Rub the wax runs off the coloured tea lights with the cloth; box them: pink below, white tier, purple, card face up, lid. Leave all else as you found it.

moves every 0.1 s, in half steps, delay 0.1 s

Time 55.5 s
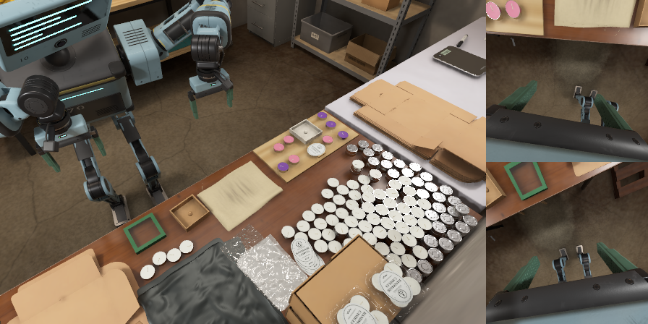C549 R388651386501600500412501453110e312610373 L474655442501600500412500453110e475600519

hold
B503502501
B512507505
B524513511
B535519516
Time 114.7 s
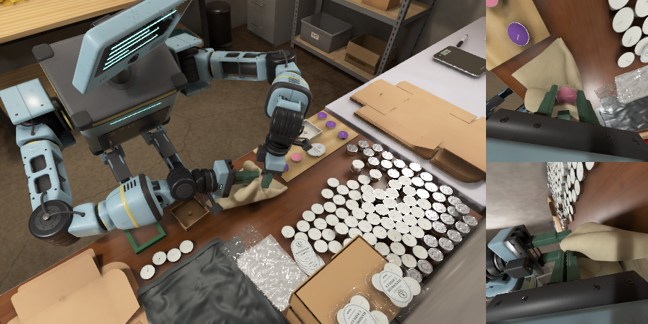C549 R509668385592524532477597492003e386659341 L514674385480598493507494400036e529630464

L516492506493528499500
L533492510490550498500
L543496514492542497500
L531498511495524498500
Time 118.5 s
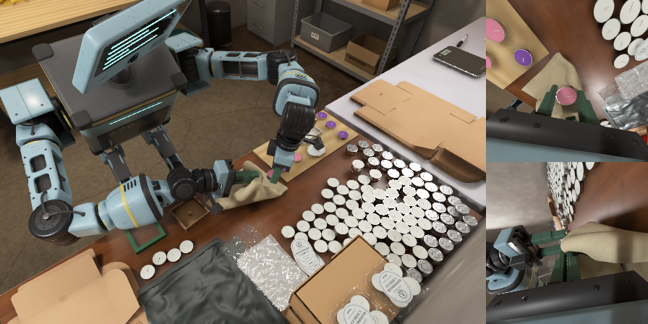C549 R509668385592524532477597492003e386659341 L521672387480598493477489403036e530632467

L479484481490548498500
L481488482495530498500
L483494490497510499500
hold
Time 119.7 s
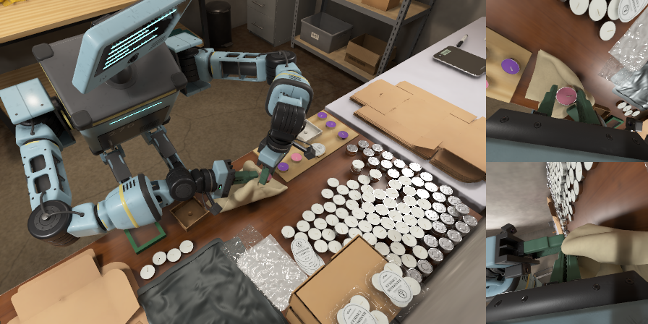C549 R509668385592525532477597492003e385659341 L515670384481598493448483416036e529631464

L492504501
L492506501
L494506502
L500504504
L509502507
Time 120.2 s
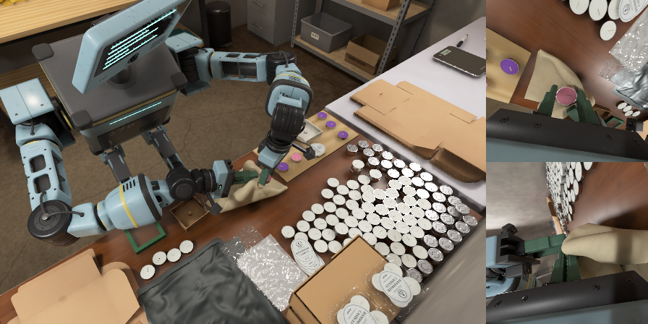C549 R509668385592525532476597492003e385659341 L515671384481598492448483416036e529631464

L526504510
L539506514
L529504511
hold
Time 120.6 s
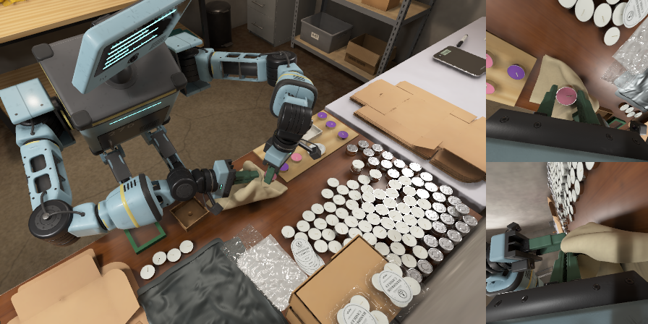C549 R509668385592524532477597492003e386659341 L520672386480598493447483417036e530632466

hold
hold
hold
hold
L516500506
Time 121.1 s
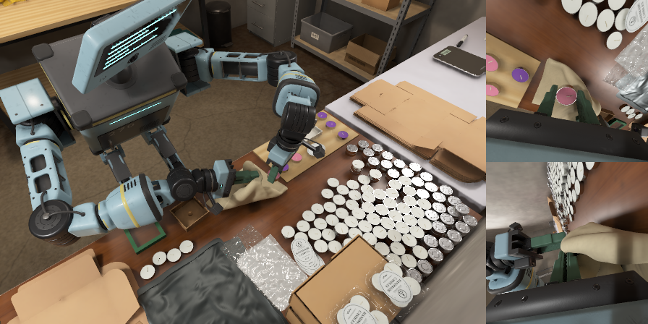C549 R509668385592524532477597492003e386659341 L521672387480598493447483417036e530632466

L536500517502498499500e504496514
L557504541503488497500e510496537
L571508563504478494500e514500562
L575512579506472493500e514506572
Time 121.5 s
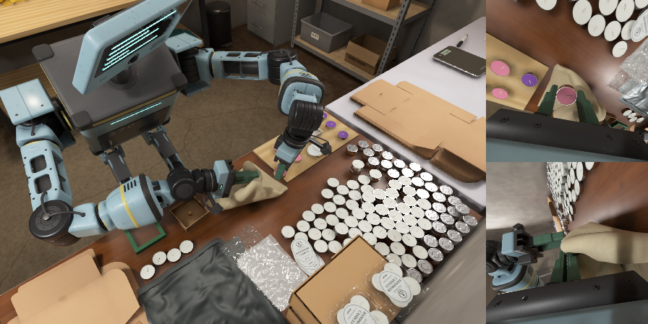C549 R509668385592524532477597492003e386659341 L529672391482598493451485414036e531632470

L578516584508468492500e510506574
L579516586508466492500e507506571
L579512588507468491500e503502568
L578514588507468491500
